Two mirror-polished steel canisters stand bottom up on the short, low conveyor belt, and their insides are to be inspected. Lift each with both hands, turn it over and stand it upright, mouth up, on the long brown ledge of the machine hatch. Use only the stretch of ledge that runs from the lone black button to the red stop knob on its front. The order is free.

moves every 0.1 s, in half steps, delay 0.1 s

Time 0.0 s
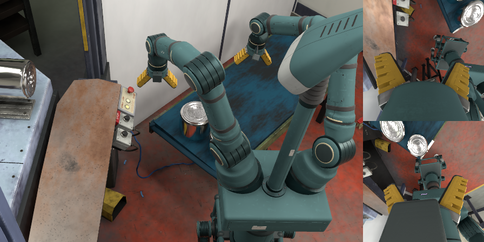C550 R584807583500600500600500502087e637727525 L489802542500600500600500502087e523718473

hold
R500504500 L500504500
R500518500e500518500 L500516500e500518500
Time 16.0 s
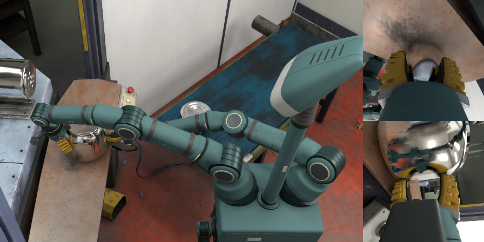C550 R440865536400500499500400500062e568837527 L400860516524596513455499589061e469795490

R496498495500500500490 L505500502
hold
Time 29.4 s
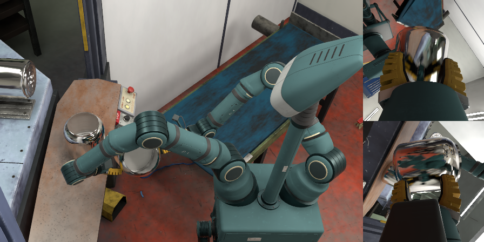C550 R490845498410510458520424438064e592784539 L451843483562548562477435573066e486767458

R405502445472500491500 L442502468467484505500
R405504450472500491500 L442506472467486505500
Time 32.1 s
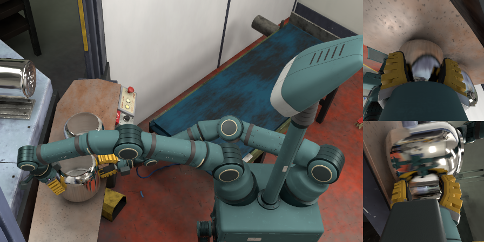C550 R438864490405499468501400500062e561831516 L400859470529594516451500587066e468793467

R500498500500500500500 L500498500500500500500
hold
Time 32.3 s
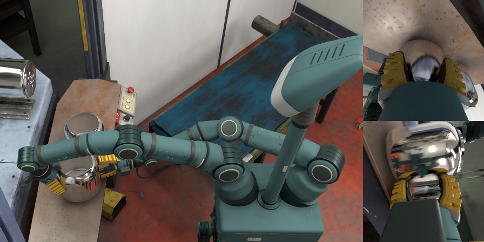C550 R438865490405499468501400500062e561831516 L400860469529594517451499587065e468794467

R495496498500500500515 L502494504498500501515
R497498495500500500490
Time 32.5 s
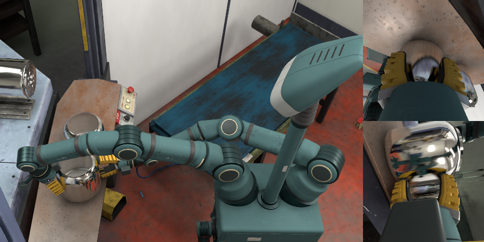C550 R438864491405499468501400500062e561831516 L400859470529595516451500587062e468794467

R497500495500500500490 L503500501
R498498496500500500490
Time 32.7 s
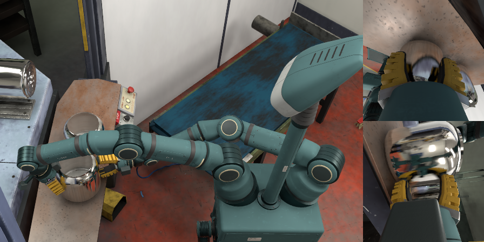C550 R438864491405499468501400500062e561831516 L400859469528595516451500587062e468794467

R504498500 L496498497500500500504
R520496510500500500490 L483494493
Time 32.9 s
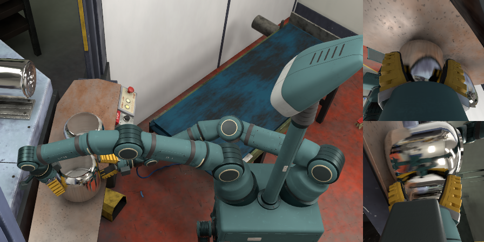C550 R438864490405499468501400500075e561831516 L400859470529594516451500587077e468794467

R529494515 L479482488501498502500
R532490516 L485458483502496508500
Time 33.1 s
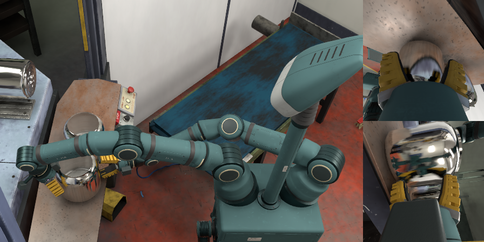C550 R439864491405499468501400500068e562830518 L399859469529594516451500587077e467796467

R535486512 L495434480500494513500
R541480516 L501416479501494515500
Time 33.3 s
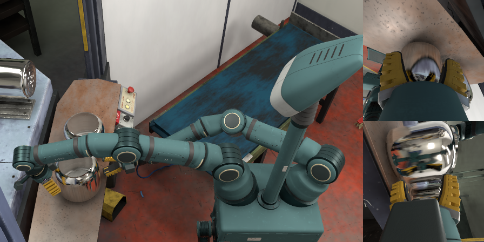C550 R444863493405499468501400500068e566827525 L397853466525595517450498586069e469792466

R546480518500500500519 L504410480502496513518
R550478521 L513410481501498506500
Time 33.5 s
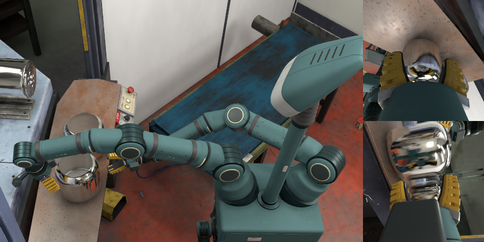C550 R447861495405499468501400500068e568825528 L397846465520596517448496585069e471788465

R558474523 L527412487500500500500
R567470528 L539416494500504491500
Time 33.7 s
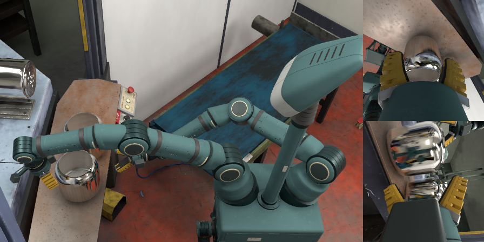C550 R452859497405499468501400500087e572822533 L398836463517597518448494585069e473783465

R566470526 L544428499499506485500
R552476520 L538450500499506483500
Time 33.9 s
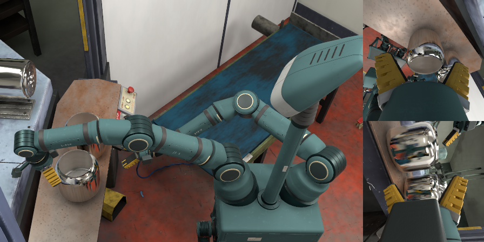C550 R462855501405499469501400500087e580815541 L404825462521596517449496586087e477776465

R533486513e524476517 L525470501498504487500
R514494507 L512488501499502494500
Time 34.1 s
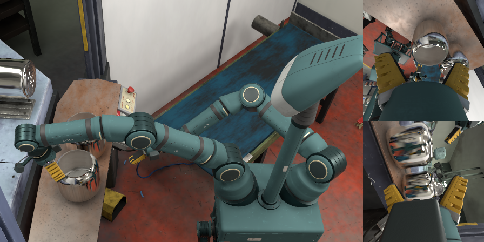C550 R466853502405499468501400500087e582813543 L407821462526595516450499587087e478776465

hold
L500502500
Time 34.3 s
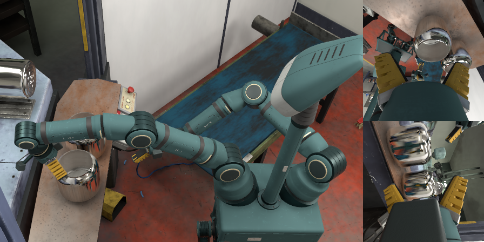C550 R468852503405499468501400500087e584811544 L408819462528595516451500587087e478775466

hold
hold
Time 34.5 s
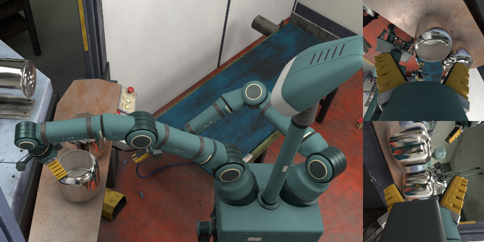C550 R468852503405499468501400500087e584811544 L408819462529594516451500587087e478775466

L500500500
R500500500
